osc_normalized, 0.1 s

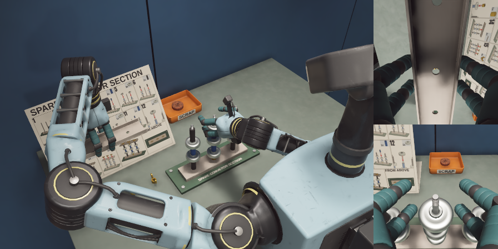R 500 18 201, 90 7 -44, 7 -100 0, 57, tips 19 -37 131, 19 37 131, -19 34 131, -19 -33 131. L 495 364 276, 0 0 -100, 100 9 0, 50, tips 18 33 131, 19 -33 131, -19 -33 131, -19 33 131. Base. Camera -211 439 941, 67 -31 -68, -45 -89 -4

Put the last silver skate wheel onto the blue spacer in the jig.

[-0.001, -0.001, 0.029, 0.000, 0.000, 0.000, -0.04, 0.000, 0.000, 0.000, 0.000, 0.000, 0.000, 0.000, 0.000, 0.000, 0.000, 0.000, 0.000, 0.000, 0.000, 0.000, 0.000, 0.000, 0.000, 0.37, 0.000, 0.000, 0.000, 0.000, 0.000, 0.000, 0.000, 0.000, 0.000, 0.000, 0.000, 0.000, 0.000, 0.000, 0.000]
